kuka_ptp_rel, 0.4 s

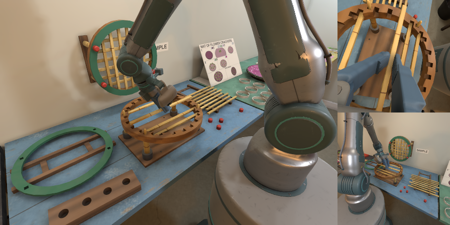R joints -33 23 120 -32 57 -42, 420 118 155, 3 -51 -86, -99 -12 3, 12. Torso joints 160. Base. Camera -92 427 516, 71 -45 -54, -53 -85 0

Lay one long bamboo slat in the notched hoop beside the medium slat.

PTP_REL {A1 -0.13, A2 0.27, A3 0.30, A4 -0.15, A5 -0.45, A6 0.46}
GRIP(0.0)
